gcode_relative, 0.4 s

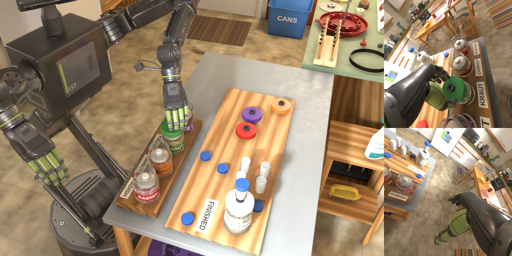R 359 -352 281, 0 0 -100, 100 0 0, 96, tips 15 -12 123, 21 106 124, 4 106 125, -13 107 122, -28 104 102. L 426 72 156, 1 0 -100, -69 72 -1, 56, tips 15 -11 124, 21 -82 125, 4 -83 125, -12 -83 121, -27 -85 109. Base. Camera 1018 -668 991, -42 61 -68, 83 56 0

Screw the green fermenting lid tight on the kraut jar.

T1 G91 G1 X0.1 Y0.3 Z0.1
T2 G91 G1 X1.2 Y-0.3 Z-1.8 A-0.5 B-0.2 C21.3 S56.0
